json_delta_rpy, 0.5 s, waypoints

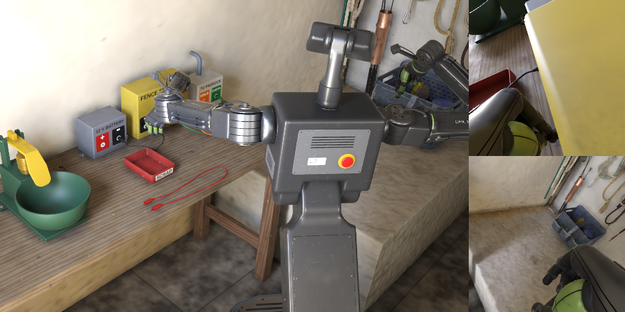R 339 -362 322, 6 16 -99, 95 -31 0, 15, tips 15 26 124, 15 69 125, 6 43 74, -10 40 66, -21 39 60. L 551 455 41, 26 7 -96, 71 -69 15, 0, tips 7 -54 118, 18 -45 124, 6 -46 64, -10 -43 56, -22 -42 51. Base. Camera -1332 509 1181, 82 -16 -55, -14 -99 8

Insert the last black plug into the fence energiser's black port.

{"right": {"position": {"x": 2.0, "y": 1.0, "z": -0.3}, "rotation": {"roll": -0.1, "pitch": 0.1, "yaw": 0.0}, "thumb": {"thumb_x": -0.1, "thumb_y": -0.4, "thumb_z": 0.0}, "index": {"index_x": -0.3, "index_y": -0.4, "index_z": -0.1}, "middle": {"middle_x": -0.1, "middle_y": 0.2, "middle_z": 0.4}, "ring": {"ring_x": 0.0, "ring_y": 0.1, "ring_z": 0.3}, "little": {"little_x": 0.6, "little_y": -0.2, "little_z": -0.3}}, "left": {"position": {"x": 0.7, "y": -0.6, "z": 1.5}, "rotation": {"roll": -0.1, "pitch": -0.4, "yaw": -0.3}, "thumb": {"thumb_x": 10.8, "thumb_y": -16.9, "thumb_z": -9.0}, "index": {"index_x": 6.4, "index_y": 27.7, "index_z": -17.1}, "middle": {"middle_x": 0.1, "middle_y": 0.9, "middle_z": -1.1}, "ring": {"ring_x": -0.2, "ring_y": 0.1, "ring_z": -0.5}, "little": {"little_x": 0.4, "little_y": 0.0, "little_z": 0.0}}, "base": {"forward": -0.1, "left": 0.0, "turn_left": 0.0}}
